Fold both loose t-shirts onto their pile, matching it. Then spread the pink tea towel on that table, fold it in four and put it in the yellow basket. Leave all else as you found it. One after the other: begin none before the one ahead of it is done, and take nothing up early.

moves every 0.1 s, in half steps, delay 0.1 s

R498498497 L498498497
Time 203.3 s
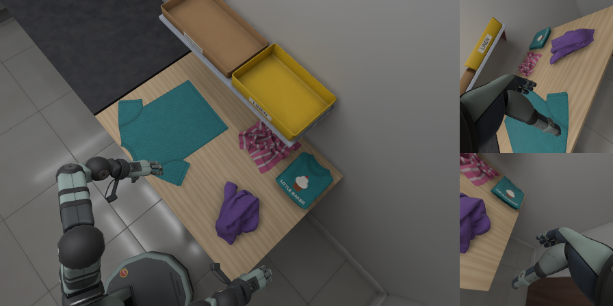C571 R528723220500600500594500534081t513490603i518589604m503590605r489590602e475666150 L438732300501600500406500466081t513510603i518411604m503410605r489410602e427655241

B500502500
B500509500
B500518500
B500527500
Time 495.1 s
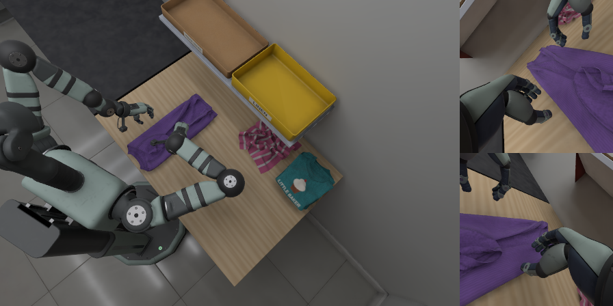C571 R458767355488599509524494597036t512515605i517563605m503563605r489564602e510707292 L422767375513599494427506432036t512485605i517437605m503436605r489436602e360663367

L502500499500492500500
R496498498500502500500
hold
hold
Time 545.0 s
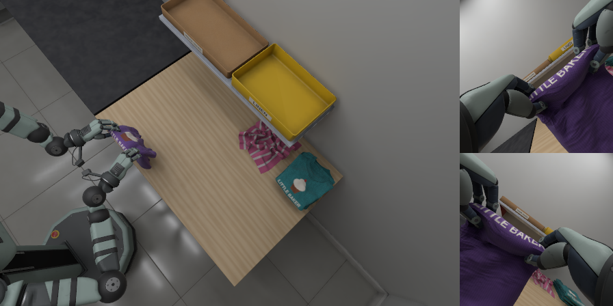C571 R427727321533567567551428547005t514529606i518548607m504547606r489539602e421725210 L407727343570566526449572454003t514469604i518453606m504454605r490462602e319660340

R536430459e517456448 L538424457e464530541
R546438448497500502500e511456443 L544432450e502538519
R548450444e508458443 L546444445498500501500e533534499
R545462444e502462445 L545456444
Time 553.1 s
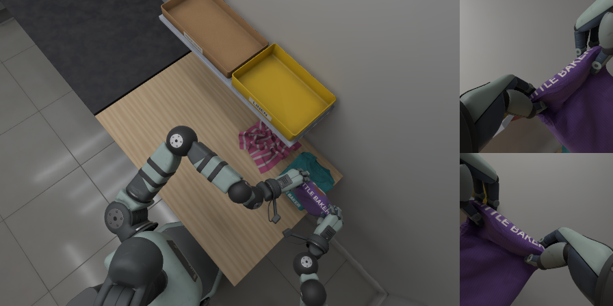C571 R592711268536569563557430544005t513529606i518548607m504547606r489539602e568719162 L574711293570568519444570457003t514469604i518453606m504454605r490462602e474682314

hold
hold
hold
hold
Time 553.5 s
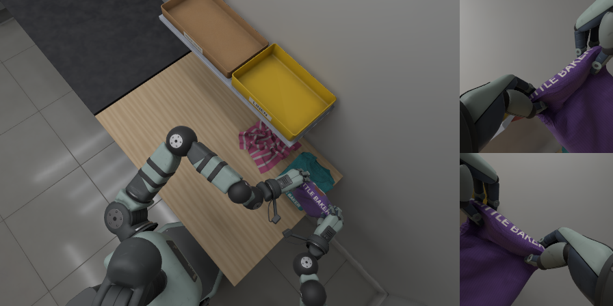C571 R592711268536569563557430544005t513529606i518548607m504547606r489539602e568719162 L574711293571568519444570457003t514469604i518453606m504454605r490462602e474682314

hold
hold
hold
hold
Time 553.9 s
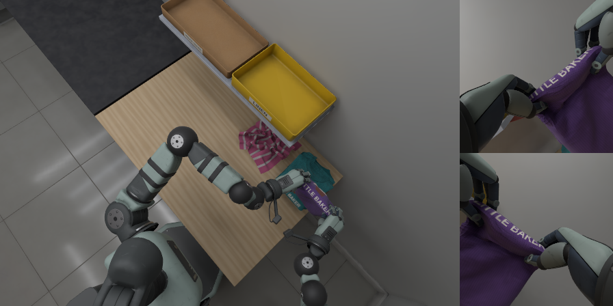C571 R592711268536569563557430544005t513529606i518548607m504547606r489539602e568719162 L574711293571568519444570457003t514469604i518453606m504454605r490462602e474682314

hold
hold
hold
hold
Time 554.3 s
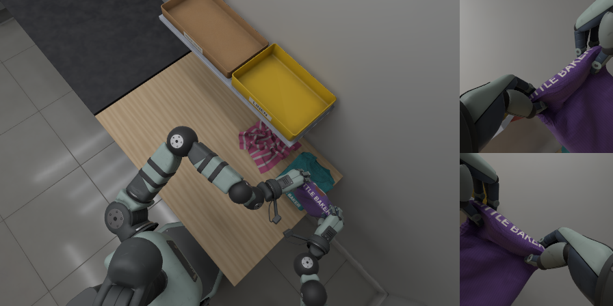C571 R592711268536569563557430544005t513529606i518548607m504547606r489539602e568719162 L574711293571568519444570457003t514469604i518453606m504454605r490462602e474682314

hold
hold
hold
hold
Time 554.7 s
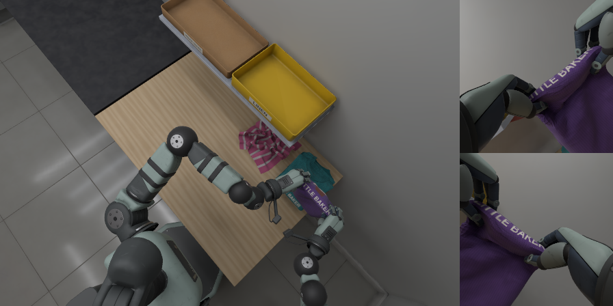C571 R592711268536569563557430544005t513529606i518548607m504547606r489539602e568719162 L574711293571568519444570457003t514469604i518453606m504454605r490462602e474682314

hold
hold
hold
hold
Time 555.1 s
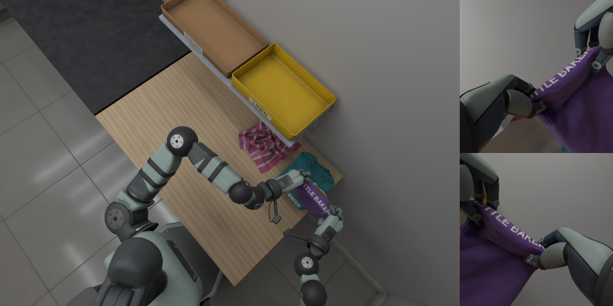C571 R592711268536569563557430544005t513529606i518548607m504547606r489539602e568719162 L574711293571568519444570457003t514469604i518453606m504454605r490462602e474682314

hold
hold
hold
hold
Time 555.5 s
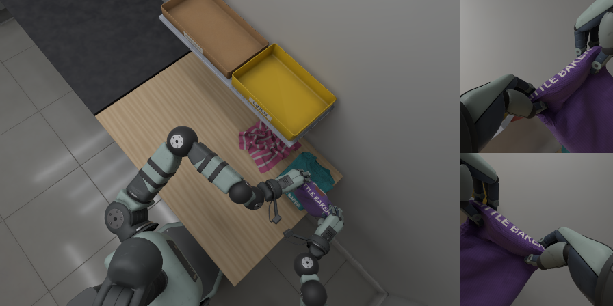C571 R592711268536569563557430544005t513529606i518548607m504547606r489539602e568719162 L574711293571568519444570457003t514469604i518453606m504454605r490462602e474682314

R505498509502498499500e500500503 L503500510502498499500
R513500523504496499500e502496503 L512500521504496499500
R523502535509494498500e502506512 L520502535507492499500
R530502548510492497500e506522523 L526504546509490498500
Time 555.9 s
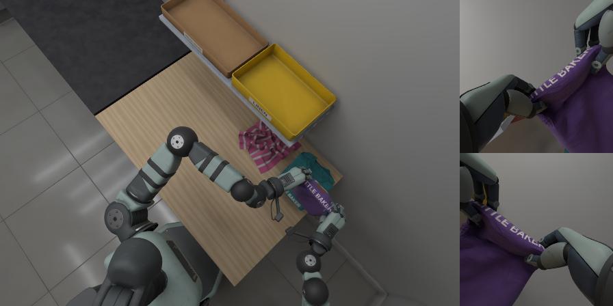C571 R596712274534566567554428543005t513529606i518548607m504547606r489539602e568719163 L578711299570567525446573457003t514469604i518453606m504454605r490462602e475683314

R536504555512490496500e506528533 L532506554510490497500
R539504559513490494500e505528542 L536508558512490496500
R539506561513490494500e504526550 L537508560513488494500
R540508563513490497500e503522559 L537508560512488496500
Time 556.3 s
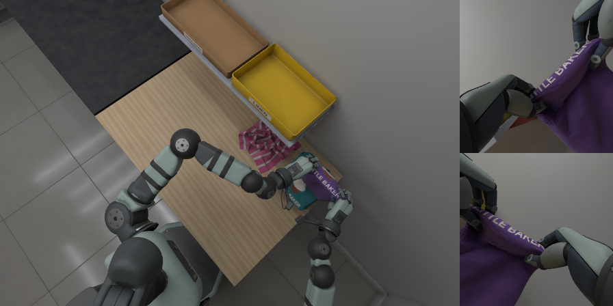C571 R604713286532559574549423541005t514529606i518548607m504547606r489539602e569725172 L585713310570563535451577460003t514469604i518453606m504454605r490462602e477684312

R540510563513488497500e501520563 L537510560513488497500
R540510563513488494500e498518565 L537514560513488497500
R540510563513490494500e496512572 L540514560512488496500
R540512560512492496500e491510576 L540514557511488494500
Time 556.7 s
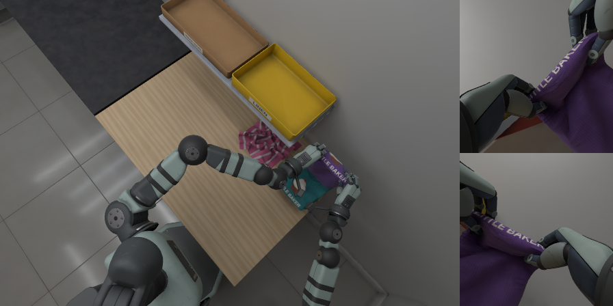C571 R614715300527551582543418537005t514529606i518548607m504547606r489539602e569728185 L594715324567557547456582463003t514469604i518453606m504454605r490462602e484687307

R539512553511494494500e488506576 L538514551511490494500
R536510545508494494500e484504574 L533512545509494493500
R526506533506496495500i498477489e486500562 L523508533506496495500
R517504525505498496500e488494553 L516506523505498496500
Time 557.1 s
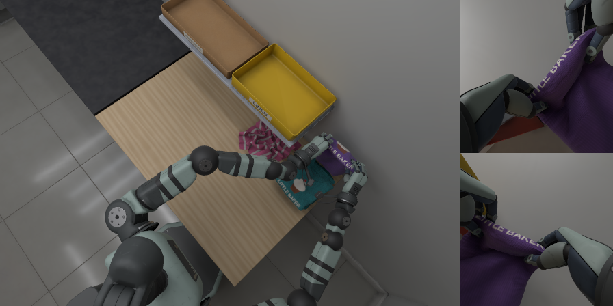C571 R623718311524544586538414533005t514530605i518548607m504547606r489539602e566729200 L603718334567551554461586467003t514469604i518453606m504454605r490462602e490695302

R509500511503500498500 L504502512503498498500
hold
L494496499
hold
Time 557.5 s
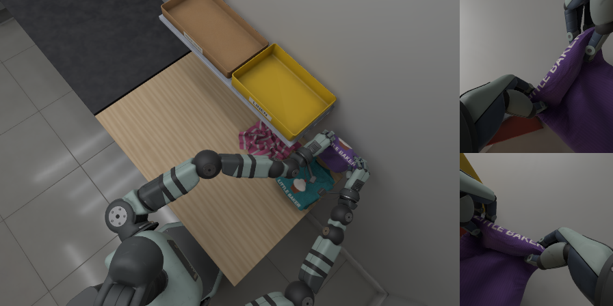C571 R624718312525543587538413533005t514530605i518548607m504547606r489539602e565728203 L604718335567550555462587467003t514469604i518453606m504454605r490462602e492697301

hold
hold
L496500501
R494498499 L496500501
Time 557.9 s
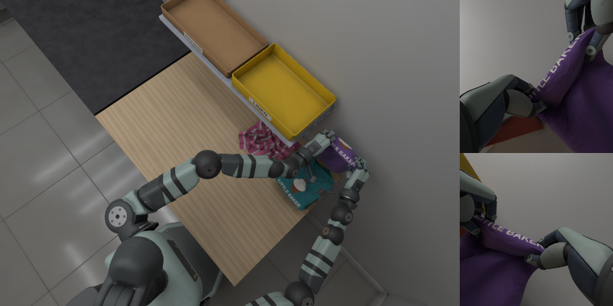C571 R624718312525543587538413533005t514530605i518548607m504547606r489539602e565728203 L604718335567550555462587467003t514469604i518453606m504454605r490462602e492697301

hold
L496498501
hold
hold
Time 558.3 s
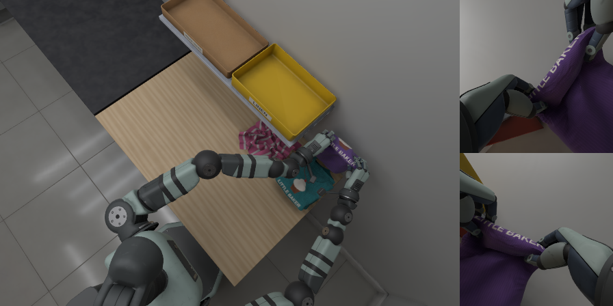C571 R623718312525543587538413533005t514530605i518548607m504547606r489539602e565728203 L604718336567550555462587467003t514469604i518453606m504454605r490462602e492697301

hold
hold
hold
hold
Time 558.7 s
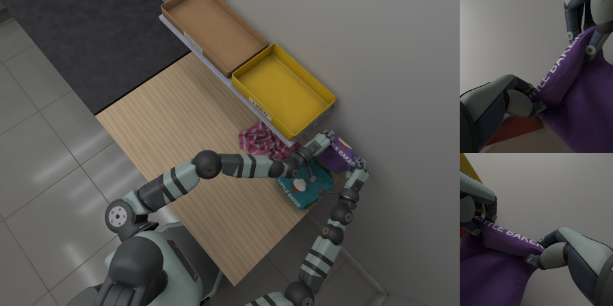C571 R623718312525543587538413533005t514530605i518548607m504547606r489539602e565728203 L604718336567550555462587467003t514469604i518453606m504454605r490462602e492697301

hold
hold
hold
hold
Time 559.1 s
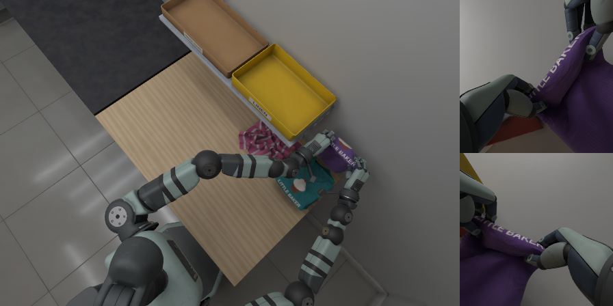C571 R623718312525543587538413533005t514530605i518548607m504547606r489539602e565728203 L604718336567550555462587467003t514469604i518453606m504454605r490462602e492697301

hold
hold
R496498498 L496500501
R497506500 L496506501
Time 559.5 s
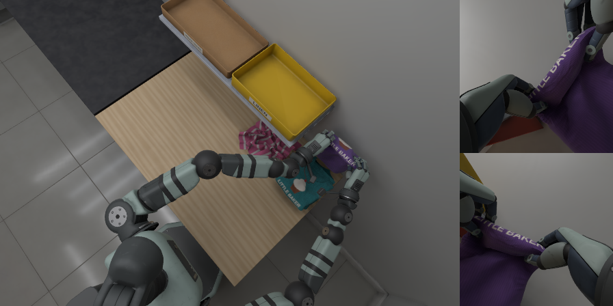C571 R623718312525543587538413533005t514530605i518548607m504547606r489539602e565728203 L604718336567550555462587467003t514469604i518453606m504454605r490462602e492697301

R497516500 L496516501
R496526501 L497528500499502498500
R496532498500502500500 L496534498
R493538495498504501500 L492538496497504500500
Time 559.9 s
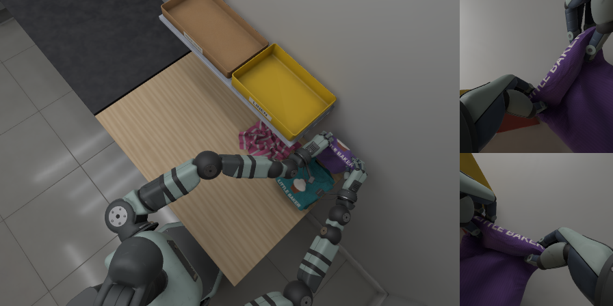C571 R624725312525544586538414533005t514530605i518548607m504547606r489539602e565731203 L604725336568550554462587467003t514469604i518453606m504454605r490462602e492700301

R488542492496504501500 L488540492496504501500
R482538487496504501500 L482540487494504502500
R477536480494506502500 L475538481494506502500
R474536477492506503500 L473534478494506502500
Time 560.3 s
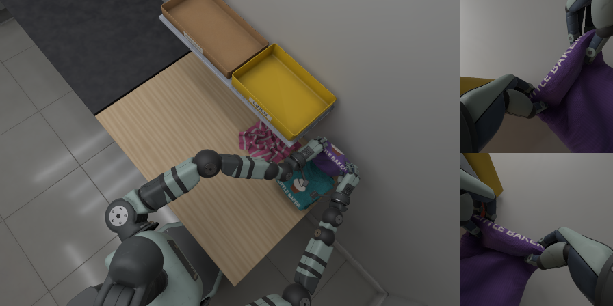C571 R621733309528547584541415534005t514530605i518548607m504547606r489539602e565736198 L601733333569553550460585465003t514469604i518453606m504454605r490462602e491701304

R473536478492504503500 L474534480492504503500
R473534478492504503500e497522474 L474534480492504503500
R473534478492504503500e496524475 L473534478492504503500
R474534477492504503500 L473532478491504505500
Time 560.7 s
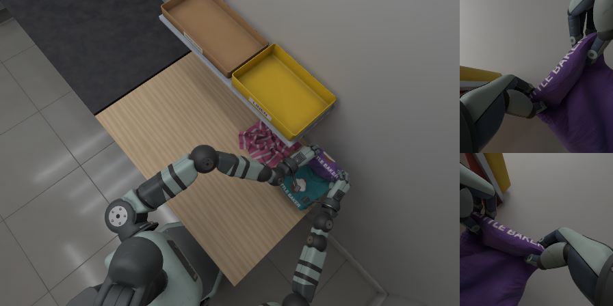C571 R615742304529553579544419538005t514530605i518548607m504547606r489539602e565740191 L595742328569558544456581462003t514469604i518453606m504454605r490462602e488700307

R471532477494504505500 L471532477492504506500
R473530476492504506500 L471530477494504505500
R473532476491504505500 L473530476492504503500
R471530477492502503500 L471530477492504503500
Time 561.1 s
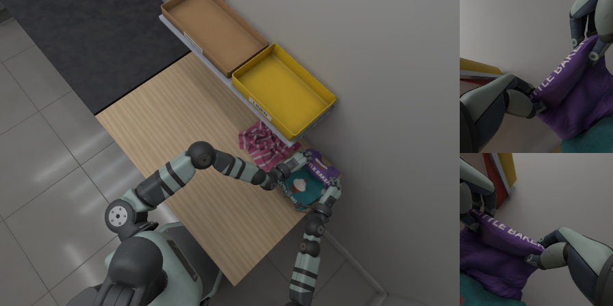C571 R610749299530558576548422541005t514530605i518548607m504547606r489539602e565742184 L590748323568562539452578459003t514469604i518453606m504454605r490462602e486700310

R471530477492502503500 L471530477492504503500
R471530477492504503500 L471530477492504503500
R470530475492504503500 L471530477491504505500
R470528475491504505500e494514479 L470528475491504505500e491512515
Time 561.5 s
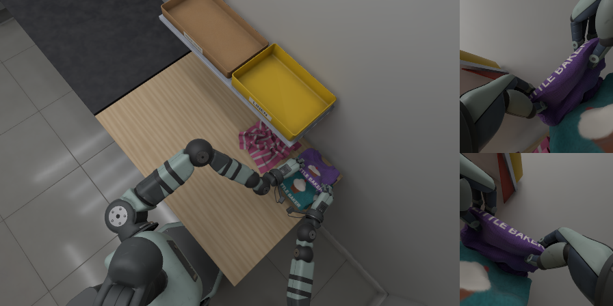C571 R604757293530564571552427544005t514529605i518548607m504547606r489539602e564744178 L584756317567567532448573455003t514469604i518453606m504454605r490462602e484701312

R470526475491502505500 L470526475492504503500
R473524476494502505500 L471522477494502505500
R475520479495502504500 L475518479494502505500
R479514483494502502500 L479516483
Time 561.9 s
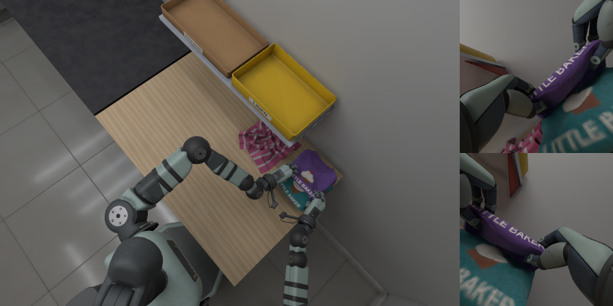C571 R599762289529568568554430547005t513529606i518548607m504547606r489539602e563746173 L579761312565570528445569453003t514469604i518453606m504454605r490462602e482702315

R483510488 L483510488496502501500
R489506493498500501500 L489504493
L496500498
hold
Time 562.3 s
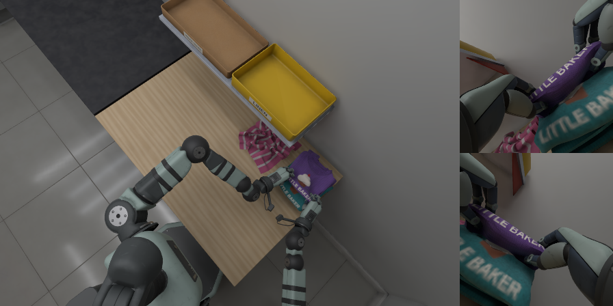C571 R597763287529569566555432548005t513529606i518548607m504547606r489539602e563746172 L577763311565571526445568452003t514469604i518453606m504454605r490462602e482703315

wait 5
L499498498
hold
L497498500
hold
